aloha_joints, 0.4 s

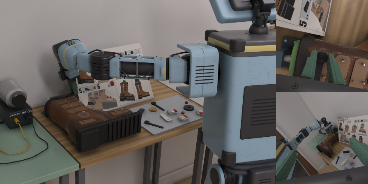R joints 46 48 4 123 -55 70 -3, 343 -204 486, 12 99 -7, 93 -14 -35, 110. L joints 89 71 -86 54 -76 84 -89, 440 628 151, 7 -23 -97, -94 -33 1, 21. Torso joints 514. Base. Camera -1331 857 978, 87 -26 -42, -27 -96 5
[1.545, 1.238, -1.497, 0.942, -1.322, 1.473, -1.558, 0.19, 0.798, 0.830, 0.077, 2.139, -0.954, 1.224, -0.050, 1.00, 0.514, 0.000, 0.000, 0.000]

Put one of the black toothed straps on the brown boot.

[1.527, 1.250, -1.498, 0.952, -1.315, 1.453, -1.551, 0.11, 0.798, 0.830, 0.077, 2.138, -0.954, 1.224, -0.051, 1.00, 0.514, 0.000, 0.000, 0.000]
